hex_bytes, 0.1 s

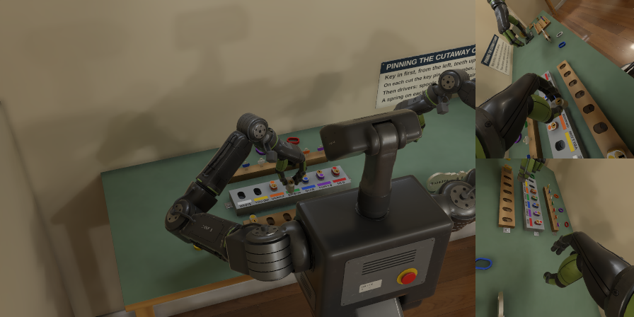R 450 1044 1383, 0 100 0, -95 0 32, 50, tips 15 14 124, 24 79 125, 6 79 125, -10 40 66, -22 39 59. L 107 1082 1244, -1 100 0, -96 -1 -28, 14, tips 15 -32 124, 23 -62 125, 6 -61 126, -10 -42 56, -22 -41 51. Base. Camera 1998, -2 63 78, 100 4 0

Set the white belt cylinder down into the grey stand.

80080080080080080079780080080080080080080080080080080080080080080076E8FF7FE800800800FF1800800800800800800800800800800800800800800800800800800
